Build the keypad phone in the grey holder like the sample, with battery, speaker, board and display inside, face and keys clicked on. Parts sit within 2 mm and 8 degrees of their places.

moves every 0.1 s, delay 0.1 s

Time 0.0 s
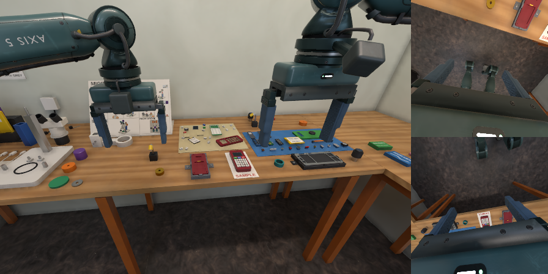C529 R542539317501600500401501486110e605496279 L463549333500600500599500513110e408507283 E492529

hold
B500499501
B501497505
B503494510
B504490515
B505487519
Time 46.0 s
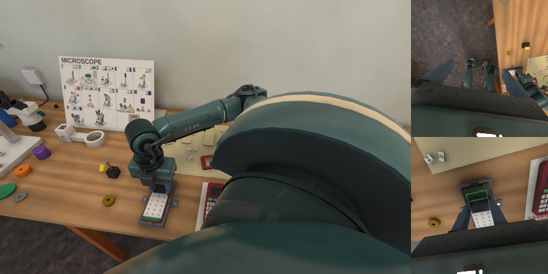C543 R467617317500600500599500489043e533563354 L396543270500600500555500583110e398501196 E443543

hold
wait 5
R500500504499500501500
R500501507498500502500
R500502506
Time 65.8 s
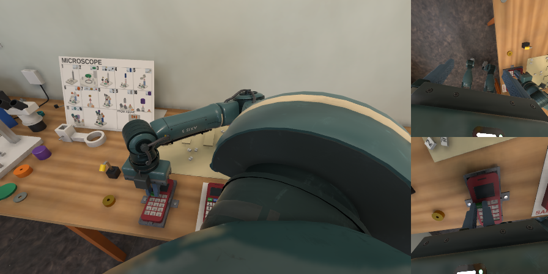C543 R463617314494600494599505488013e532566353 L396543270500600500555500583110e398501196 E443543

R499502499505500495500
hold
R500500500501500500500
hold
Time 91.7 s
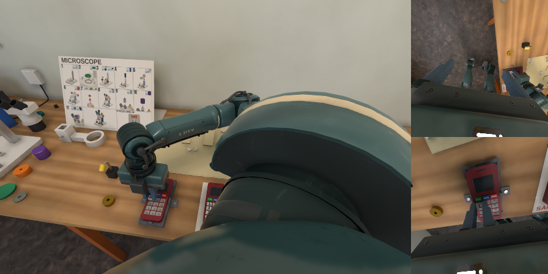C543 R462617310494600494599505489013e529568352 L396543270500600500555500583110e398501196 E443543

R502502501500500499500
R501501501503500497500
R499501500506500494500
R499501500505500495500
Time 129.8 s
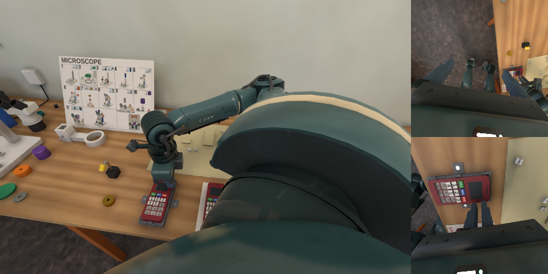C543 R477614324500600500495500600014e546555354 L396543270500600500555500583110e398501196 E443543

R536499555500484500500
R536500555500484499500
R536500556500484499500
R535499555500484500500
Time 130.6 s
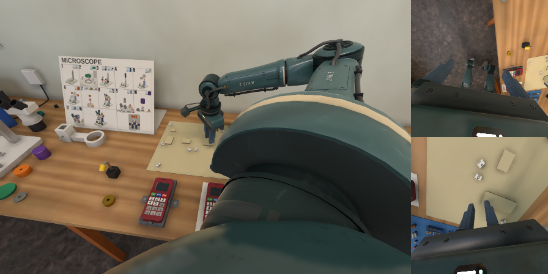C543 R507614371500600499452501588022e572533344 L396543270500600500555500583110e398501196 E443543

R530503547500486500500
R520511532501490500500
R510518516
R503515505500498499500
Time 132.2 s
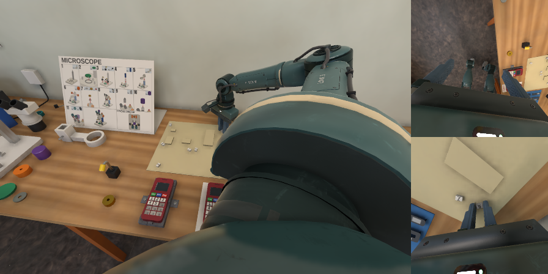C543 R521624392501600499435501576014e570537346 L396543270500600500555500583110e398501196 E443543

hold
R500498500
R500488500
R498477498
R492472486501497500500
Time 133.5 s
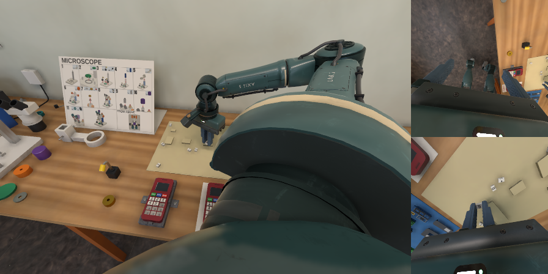C543 R502612359501600501416500555013e572535345 L396543270500600500555500583110e398501196 E443543

R469501448500487500500
R470501448500487501500
R470500449499487500500
R470500449499487500500
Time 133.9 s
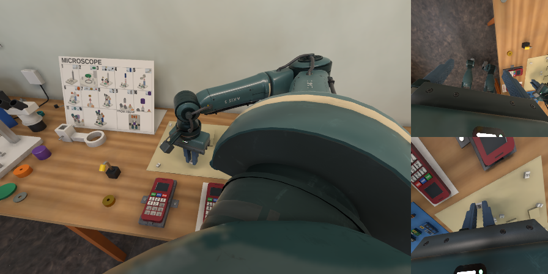C543 R489612337500600501407500537013e561544350 L396543270500600500555500583110e398501196 E443543

R469501449500488500500
R472501451500488500500e446529506
R475501456499489500500
R481505468499492500500
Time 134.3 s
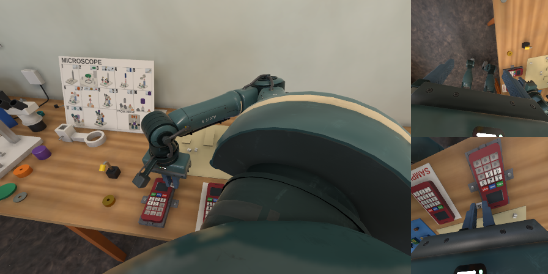C543 R476612316500600501402500519013e540558355 L396543270500600500555500583110e398501196 E443543

R488510480500495500500
R495508491
R498503497
hold
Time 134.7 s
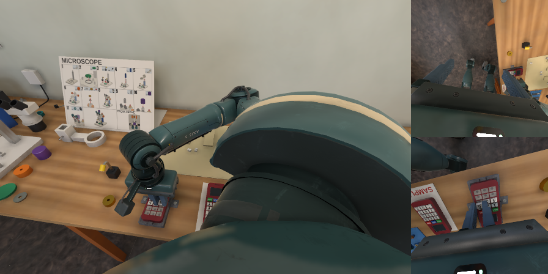C543 R470615306500600501401500511013e528564353 L396543270500600500555500583110e398501196 E443543

hold
hold
R500502501496500503500
R499505501493500506500
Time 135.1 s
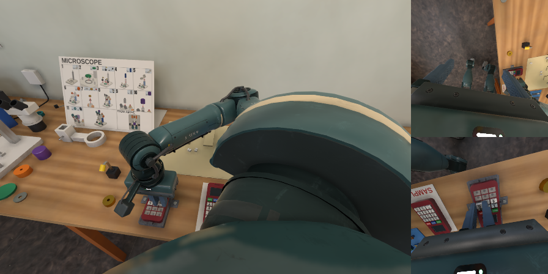C543 R470615306500600500401500511013e528564353 L396543270500600500555500583110e398501196 E443543

R499505500495500505500
R500504500
R501503500
R502502501
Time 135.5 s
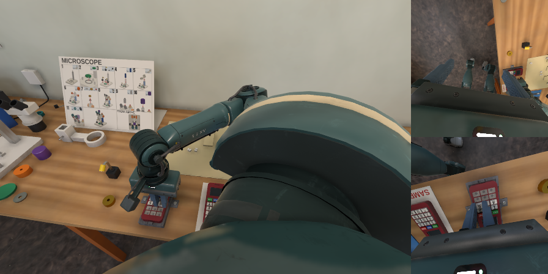C543 R470617306495600494401495511013e534563354 L396543270500600500555500583110e398501196 E443543

R501501501503501497500
R499501500506501494500
R499501499505500495500
hold
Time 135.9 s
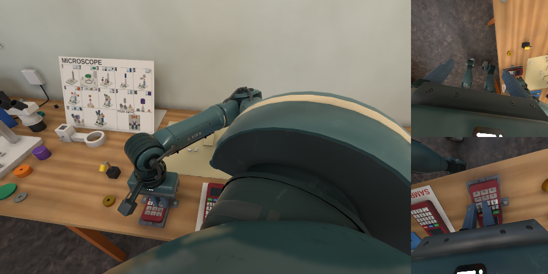C543 R470618306500600499401500512013e530565353 L396543270500600500555500583110e398501196 E443543

hold
hold
R499500500500500500510
R500500500500500500506
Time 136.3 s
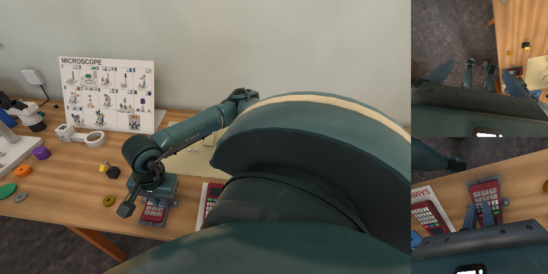C543 R470618306500600500401500511013e529565353 L396543270500600500555500583110e398501196 E443543

hold
hold
R500499500
R500497500
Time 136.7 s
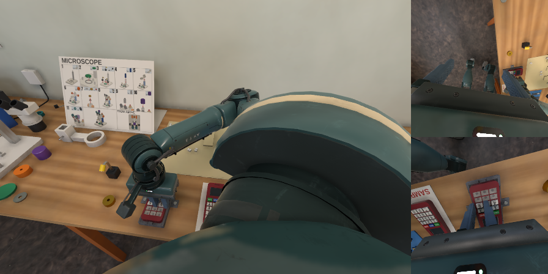C543 R470618306500600500401500511019e529565353 L396543270500600500555500583110e398501196 E443543

R500495501
hold
R500499500
hold
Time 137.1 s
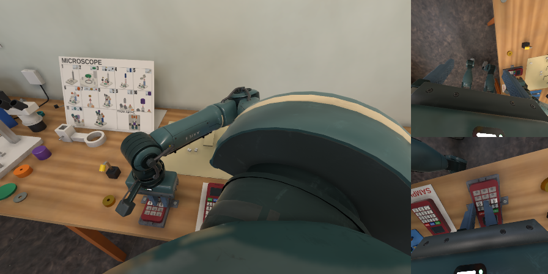C543 R470616306500600500401500511019e529565353 L396543270500600500555500583110e398501196 E443543

R500500500500500500488
hold
hold
hold
R500502500
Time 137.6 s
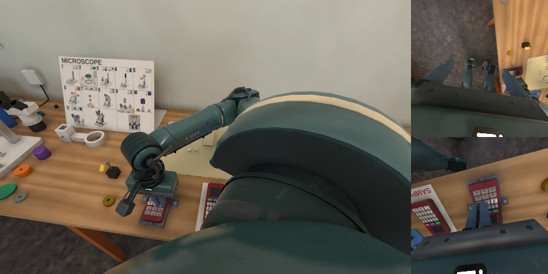C543 R470616306500600500401500511005e529565353 L396543270500600500555500583110e398501196 E443543

R500506500
R500508500
R500507500
R500507500
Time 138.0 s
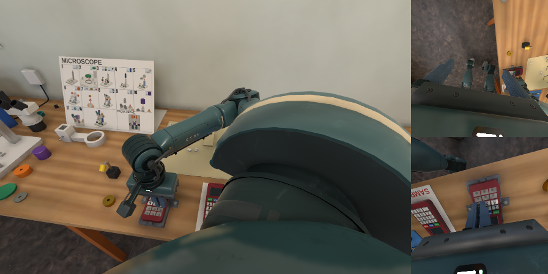C543 R470618306500600500401500511005e529565353 L396543270500600500555500583110e398501196 E443543

hold
hold
R503497503500501500500
R507488509500504500500
R516488524500512500500
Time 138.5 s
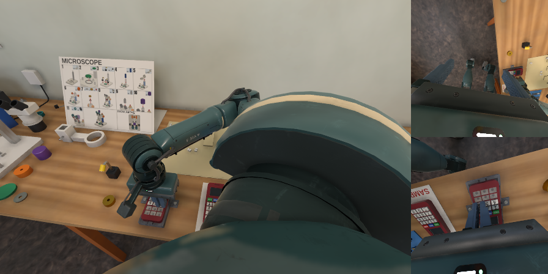C543 R471617307500600500401500513005e531564354 L396543270500600500555500583110e398501196 E443543

R526494538500518500518
R533499547500522499500
R534499549500523500500
R534499549500524500500
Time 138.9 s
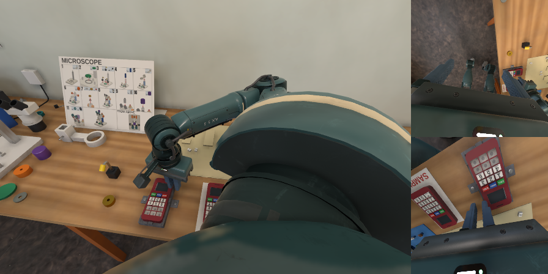C543 R480615321501600500406500535017e547555354 L396543270500600500555500583110e398501196 E443543

R534499549500524500500
R534500550500524500500
R534500549500523500500
R534500549500523500500
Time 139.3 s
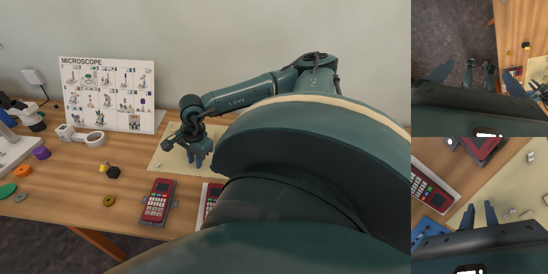C543 R495615342500600500425500566023e567539348 L396543270500600500555500583110e398501196 E443543

R534500549500523500500e518483486
R534499549500524500500
R534499549500524500500
R532501546500522499500
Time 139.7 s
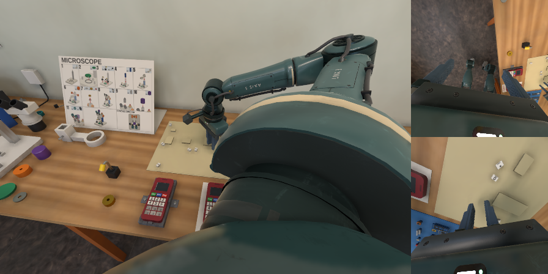C543 R509614363500600499452501588023e575530341 L396543270500600500555500583110e398501196 E443543

R528504540501520499500
R518511526501513500500
R508517512500506500500
R502514503
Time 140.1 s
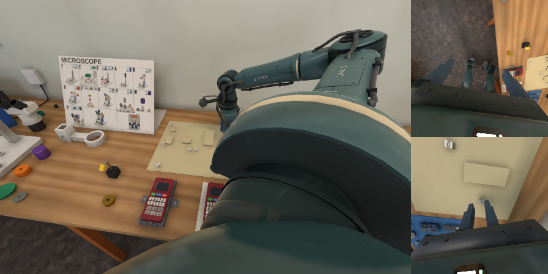C543 R521616379500600499478501598023e576529340 L396543270500600500555500583110e398501196 E443543

hold
R500501500
hold
hold
R499505500
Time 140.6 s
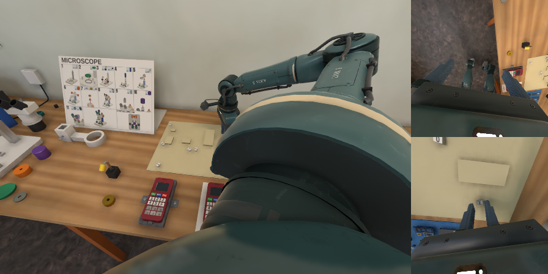C543 R522620380500600499480501598023e575530341 L396543270500600500555500583110e398501196 E443543

R499509500
R500509500
R500507500
R500504500
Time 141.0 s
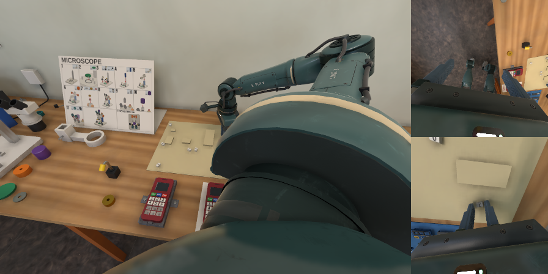C543 R521623380501600499479501598023e575531342 L396543270500600500555500583110e398501196 E443543

R500502500500500500486
hold
hold
hold
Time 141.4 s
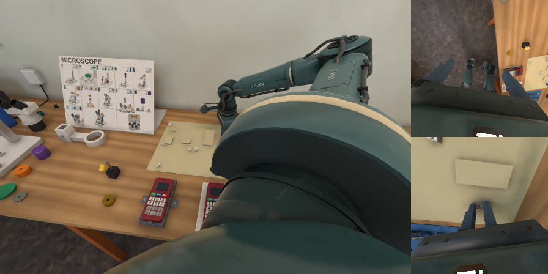C543 R521624380501600499479501598014e574532342 L396543270500600500555500583110e398501196 E443543

R500498500
R500486500501499500495
R497474497501498500500
R487472483500492500500
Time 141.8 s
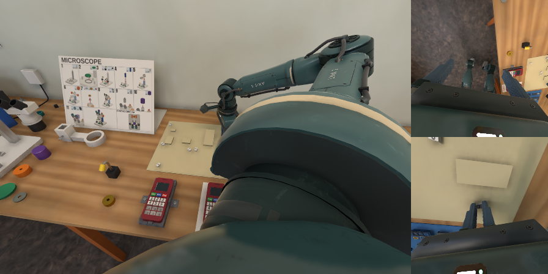C543 R521622380501600499479501598013e575531342 L396543270500600500555500583110e398501196 E443543

R475477468500485500500
R466487457500480500500
R462496451500477500500
R460501449499477500500
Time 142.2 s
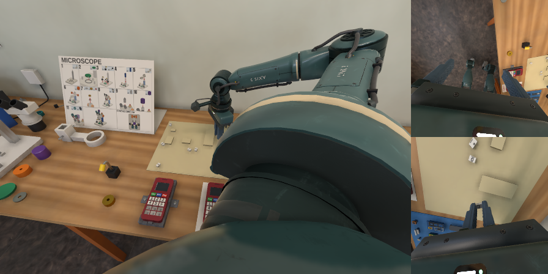C543 R512612368500600500460500592013e576529341 L396543270500600500555500583110e398501196 E443543

R460501449499476500500
R460501449500476500500
R460501449500476500500
R459501449500477500500e457535519
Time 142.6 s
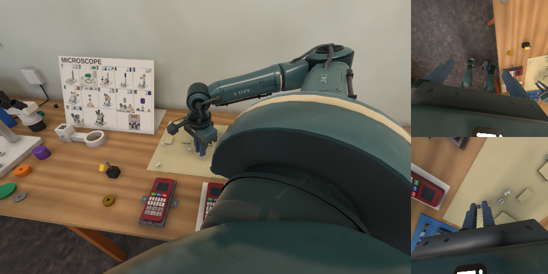C543 R493612344500600500428500569013e564542349 L396543270500600500555500583110e398501196 E443543

R459500449500477500500
R459500449500476500500
R460501448499476500500
R462500450499477500500
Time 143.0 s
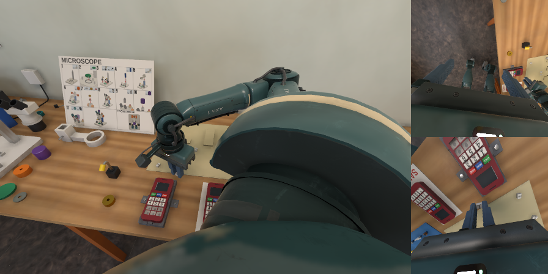C543 R478612325500600501410500544013e546554354 L396543270500600500555500583110e398501196 E443543

R465501455499479500500
R473506466499485500500
R483510478499490501500
R492508489500495501500
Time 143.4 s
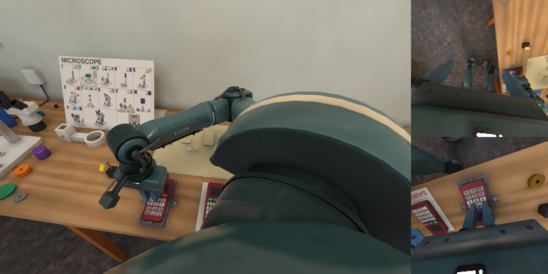C543 R463613306501600501401501515013e522565353 L396543270500600500555500583110e398501196 E443543

hold
hold
hold
hold
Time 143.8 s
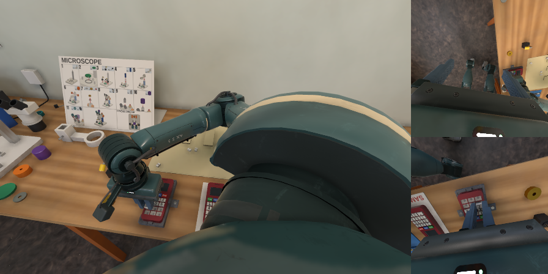C543 R461615304500600501401500511013e519567352 L396543270500600500555500583110e398501196 E443543

R500502500496500503500
R499505500493500506500
R500505501
R500504501
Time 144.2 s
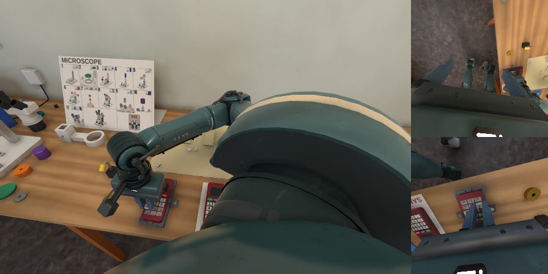C543 R461616304494600494401495511013e524567352 L396543270500600500555500583110e398501196 E443543

R501503501
R502502501
R501501500503500497500
R499501499506500494500
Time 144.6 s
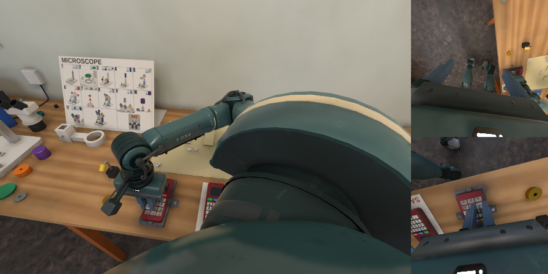C543 R462617304495600494401495511013e525567352 L396543270500600500555500583110e398501196 E443543

R499501499505500495500
hold
hold
R500500500500500500510
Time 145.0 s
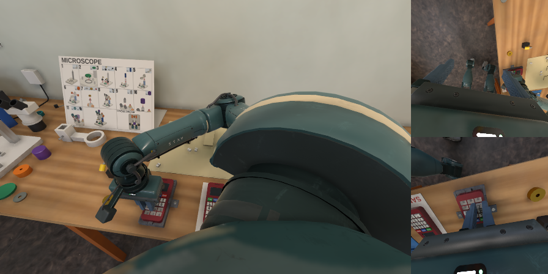C543 R461618304500600500401500511013e519568351 L396543270500600500555500583110e398501196 E443543

R500500500500500500506
hold
hold
hold
R500497500
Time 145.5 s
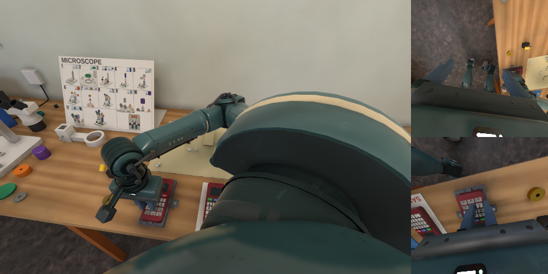C543 R461618304500600500401500511019e519568351 L396543270500600500555500583110e398501196 E443543

R500495501500500500488
R500496501
hold
hold
